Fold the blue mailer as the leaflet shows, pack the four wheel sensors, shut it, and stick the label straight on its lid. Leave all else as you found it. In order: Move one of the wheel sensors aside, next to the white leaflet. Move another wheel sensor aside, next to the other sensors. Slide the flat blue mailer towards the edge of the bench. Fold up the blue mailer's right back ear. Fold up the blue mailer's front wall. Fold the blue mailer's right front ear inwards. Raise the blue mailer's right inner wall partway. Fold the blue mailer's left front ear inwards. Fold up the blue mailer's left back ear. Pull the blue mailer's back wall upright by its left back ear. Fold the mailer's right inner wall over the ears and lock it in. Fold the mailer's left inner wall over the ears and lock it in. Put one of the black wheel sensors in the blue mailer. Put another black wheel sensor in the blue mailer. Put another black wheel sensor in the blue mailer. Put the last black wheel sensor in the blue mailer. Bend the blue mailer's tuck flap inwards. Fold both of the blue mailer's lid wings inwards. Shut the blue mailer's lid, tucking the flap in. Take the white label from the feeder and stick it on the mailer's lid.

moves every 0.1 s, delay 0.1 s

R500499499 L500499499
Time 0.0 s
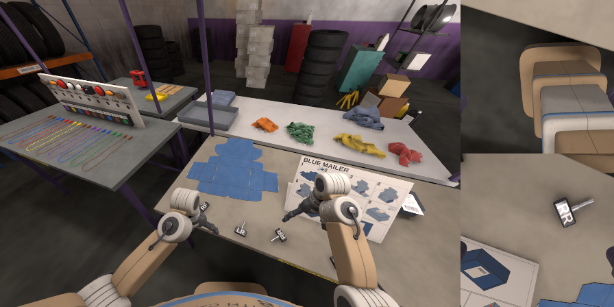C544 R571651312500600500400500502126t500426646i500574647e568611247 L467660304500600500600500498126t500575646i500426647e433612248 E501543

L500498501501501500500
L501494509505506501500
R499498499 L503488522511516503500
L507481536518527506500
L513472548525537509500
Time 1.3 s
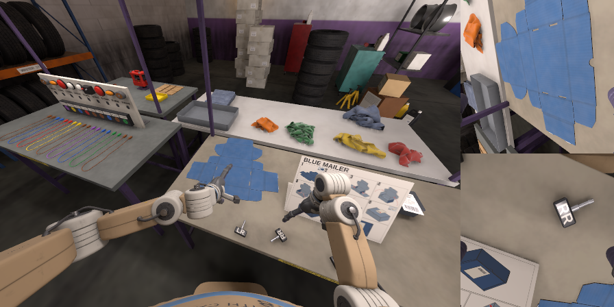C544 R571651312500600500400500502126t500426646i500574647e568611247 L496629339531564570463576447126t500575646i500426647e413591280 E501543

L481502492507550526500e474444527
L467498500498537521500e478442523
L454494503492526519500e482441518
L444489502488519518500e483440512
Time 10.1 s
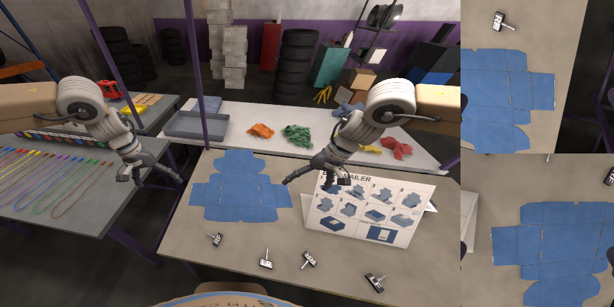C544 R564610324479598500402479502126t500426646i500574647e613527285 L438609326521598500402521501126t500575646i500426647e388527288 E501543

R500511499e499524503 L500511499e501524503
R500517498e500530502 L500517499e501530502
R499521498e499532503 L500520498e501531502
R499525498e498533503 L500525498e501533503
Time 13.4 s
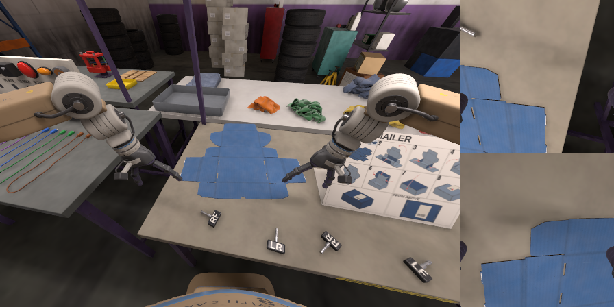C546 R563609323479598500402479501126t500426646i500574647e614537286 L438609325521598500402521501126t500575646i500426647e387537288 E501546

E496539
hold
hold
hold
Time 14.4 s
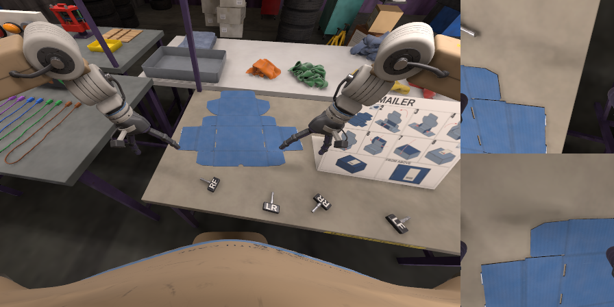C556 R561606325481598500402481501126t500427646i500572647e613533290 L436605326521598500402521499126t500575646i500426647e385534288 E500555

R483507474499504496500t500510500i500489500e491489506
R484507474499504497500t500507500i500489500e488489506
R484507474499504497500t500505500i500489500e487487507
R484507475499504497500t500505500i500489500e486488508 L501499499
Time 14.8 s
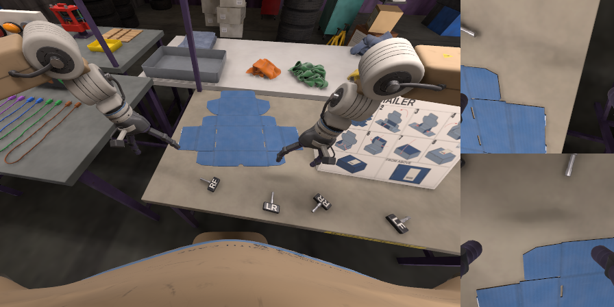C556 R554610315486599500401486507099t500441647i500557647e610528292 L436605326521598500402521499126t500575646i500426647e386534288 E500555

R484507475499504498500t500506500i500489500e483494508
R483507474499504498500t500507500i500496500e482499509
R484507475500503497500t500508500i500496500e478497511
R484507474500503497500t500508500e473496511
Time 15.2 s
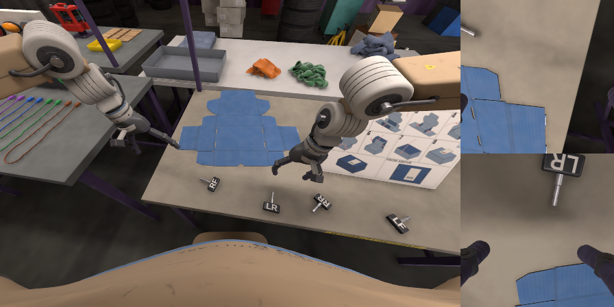C556 R547612304490600500401490513080t500449647i500545647e603524295 L437605326521598500402521499126t500575646i500426647e386533289 E500555

R484507475500504497500t500503500i500488499
R484508475499505497500i500499500
R484507475499504497500t500501500
R484507474499504496500i500499500
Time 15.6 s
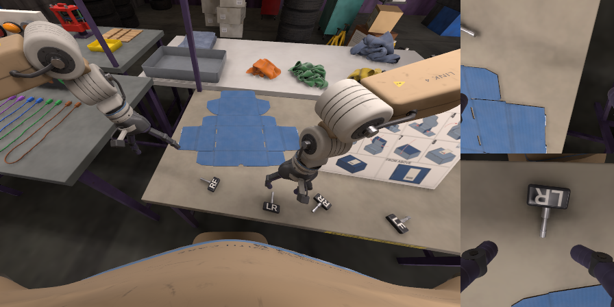C556 R540617294495600500402495519067t500454647i500539647e591524300 L437605326521598500402521499126t500575646i500426647e386533289 E500555

R485507476500504496500i500502500
R491504485500503498500
hold
R501499498
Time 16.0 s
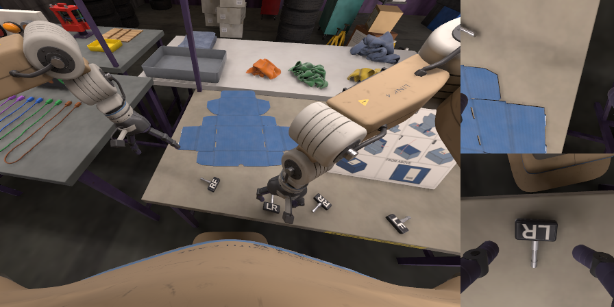C555 R535620285500600500403500524069t500456647i500542647e578527303 L437605326521598500402521499126t500575646i500426647e386533289 E500555

hold
R501502499
R501515499500498500500
R502529498500497500500
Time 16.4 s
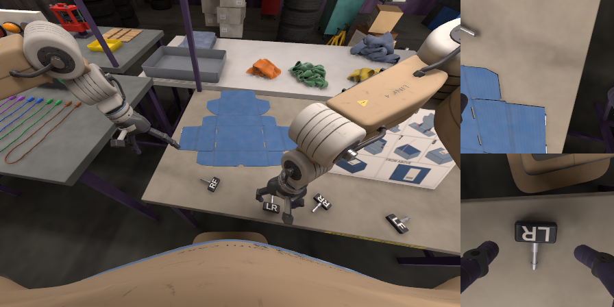C555 R535620285500600500403500524070t500456647i500543647e578527303 L437605326521598500402521499126t500575646i500426647e386533289 E500555

R502528498
R501519499501499500500
R501514499
R501513498t500505500i500494500
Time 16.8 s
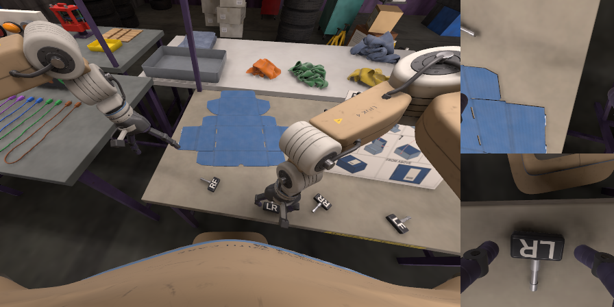C556 R535631285501600500402501522070t500456647i500543647e577536304 L437605326521598500402521499126t500575646i500426647e386533288 E500555

R501508499t500511500i500488500
Rt500511500i500488500
Ri500492500
Rt500504499i500493499
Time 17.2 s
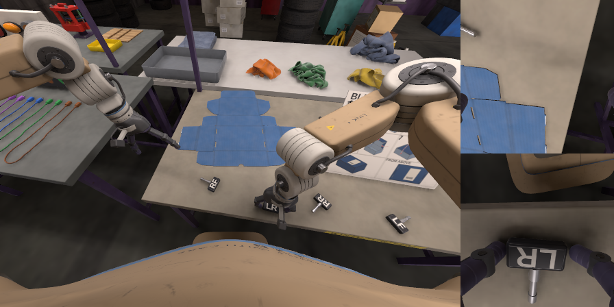C555 R535634285500600500402500521055t500465647i500536647e577540304 L437605326521598500402521499126t500575646i500426647e386533289 E500555

Rt500508498i500485497
Rt500513497i500478495
Rt500513497
Rt500514496i500478495
hold
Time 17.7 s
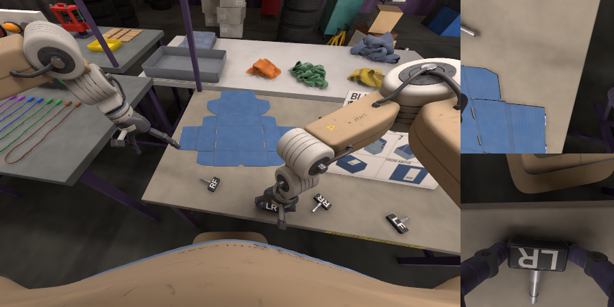C555 R535634285500600500402500521051t500467646i500534646e577540304 L437605326521598500402521499126t500575646i500426647e386533289 E500555

Rt500514497
hold
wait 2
R501488499
R505479499e505480500
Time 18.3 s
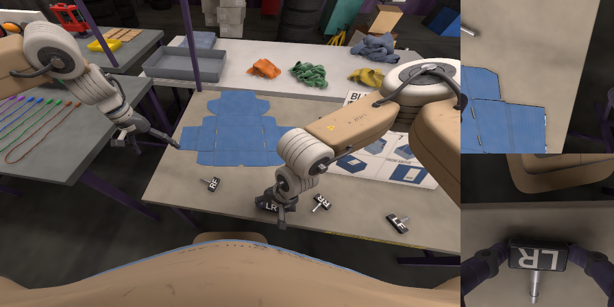C555 R535634285500600500402500521050t500467646i500534646e577540304 L437605326521598500402521499126t500575646i500426647e386533289 E500555

R523481503500499500500e525481496
R543490507e550489490
R555495510500498500500e563495483
R559496510500498500500e564494475
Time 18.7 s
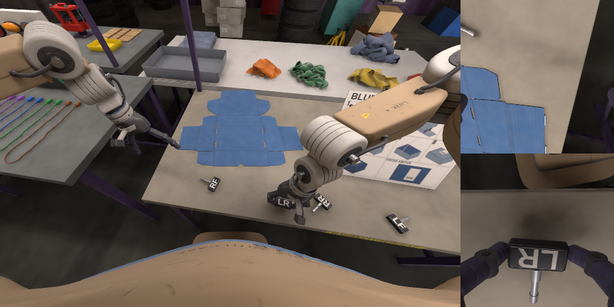C556 R547628287500600500402500520050t500467646i500534646e588533302 L437605326521598500402521499126t500575646i500426647e386533289 E500555

R559497510
R558497510500499500500
R556496510
R558497510500498499500
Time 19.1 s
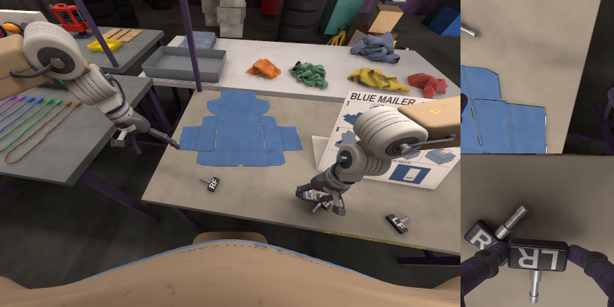C556 R571627292499600500402499518050t500467646i500534646e614531289 L437605326521598500402521499126t500575646i500426647e386534289 E500555

R556497510
R556496510500498499500
R558496510e524499463
R553499509500498499500e515500473
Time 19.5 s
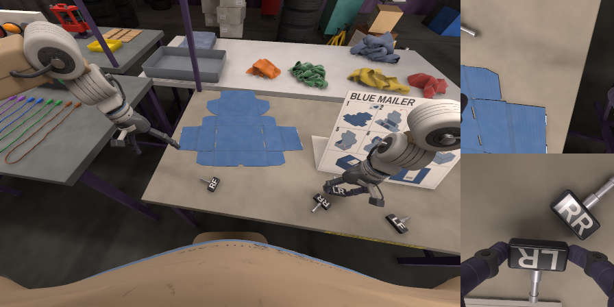C555 R595626297499600499401500516050t500467646i500534646e631532270 L437605326521598500402521499126t500575646i500426647e386534289 E500555

R533510506e507503489
R512520502e500510502 Le502500502
R500520500e496512507
R498513499t500510498i500484497e497509505
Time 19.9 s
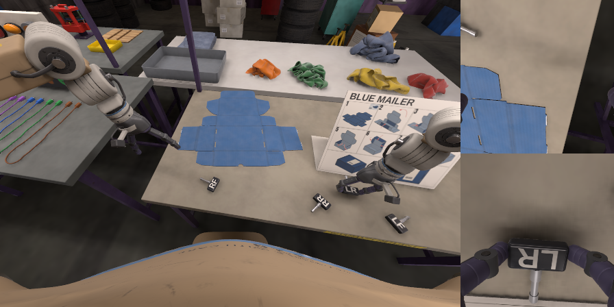C555 R607632299500600499401500515050t500467646i500534646e635534263 L436605326521598500402521499126t500575646i500426647e385534289 E500555

R498505499t500504499i500494499
R499500499501500500500t500499500i500501500
Rt500497500i500504500
Rt500496500i500505500
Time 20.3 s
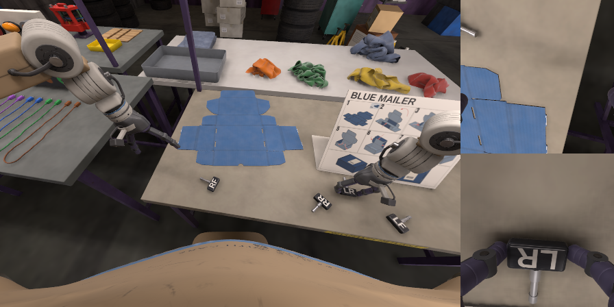C555 R607634299500600500401500515053t500465646i500535646e635536264 L437604326521598500402521499126t500575646i500426647e386533289 E500555

Rt500492500i500509500
Ri500509501
Rt500496500i500509501
hold
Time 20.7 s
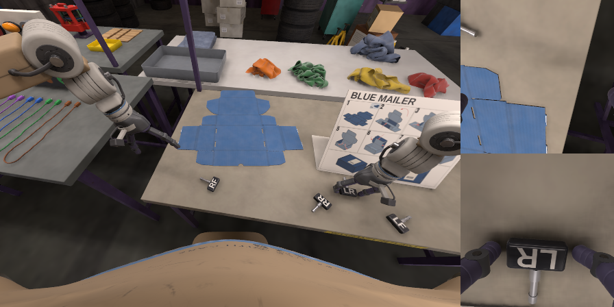C555 R607634299500600500401500515067t500457646i500541646e635536263 L437605326521598500402521499126t500575646i500426647e386533289 E500555

Ri500506500
R499496499
R499478499i500503500
R497461499500499500500t500499500i500499500
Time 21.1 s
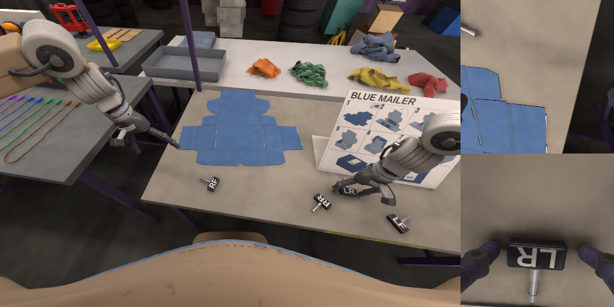C555 R607633299500600500401500515073t500457646i500547647e635535263 L437605326521598500402521499126t500575646i500426647e386533289 E500555

R484462499501494502500i500496500
R467475500502488504500
R451487501503483505500
R441495502504481506500
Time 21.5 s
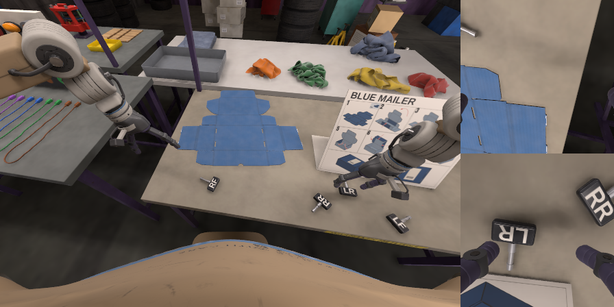C555 R598620300496600502400496503071t500456646i500544646e636531262 L437604326521598500402521499126t500575646i500426647e385533289 E500555

R436498502505480506500e480497534
R435499501505480506500e475497537
R435500501506481506500e470498538
R437500501506482506500
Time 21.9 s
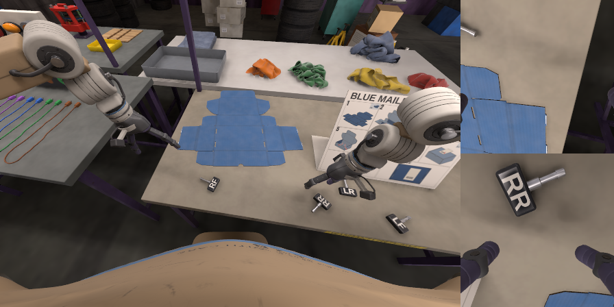C555 R571620301487599507404489473070t500456646i500544647e627530276 L437605326521598500402521499126t500575646i500426647e386533289 E500555

R435499501506482506500
R436499501507483505500
R436499502508483505500
R436499502508483505500e452505528
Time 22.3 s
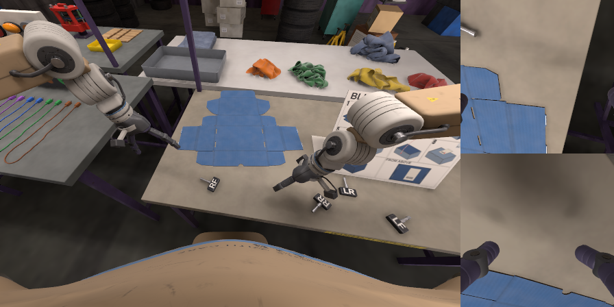C556 R544620302478597511415487449070t500456646i500543647e611531291 L437605326521598500402521499126t500575646i500426647e386534289 E500555

R436500501508483505500e450504523
R437500501509483504500
R436499501510482504500
R437498502510481505500
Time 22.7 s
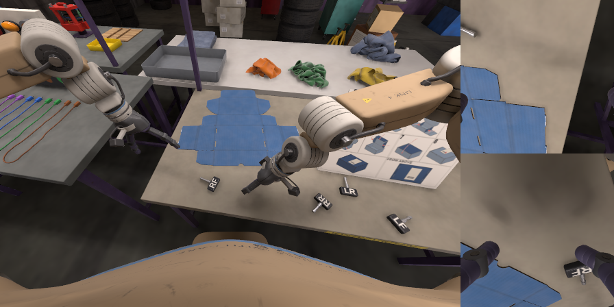C556 R516620303469594516432490428070t500456646i500543647e589532301 L437604326521598500402521499126t500575646i500426647e386533288 E500555

R438500502511480505500
R442500502512481504500e458509502
R463499500509488503500e473504500
hold
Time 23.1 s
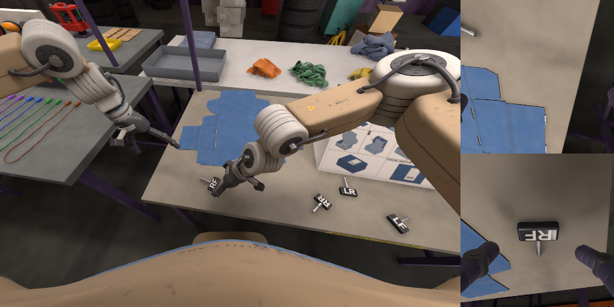C556 R490620303459589520455499411070t500456646i500543647e569537304 L437605326521598500402521499126t500575646i500426647e386534288 E500555

R502499500
hold
hold
hold
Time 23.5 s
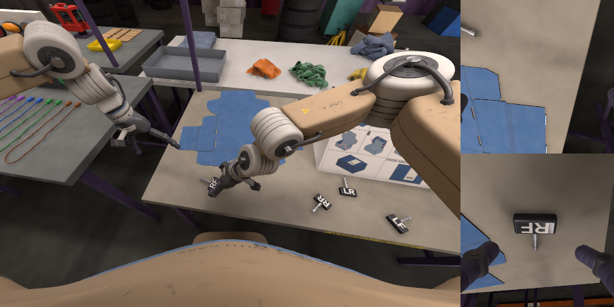C556 R489621304458588521456500410070t500456646i500543647e567537304 L437605326521598500402521499126t500575646i500426647e386534289 E500555

R501499500
R502499501
hold
hold
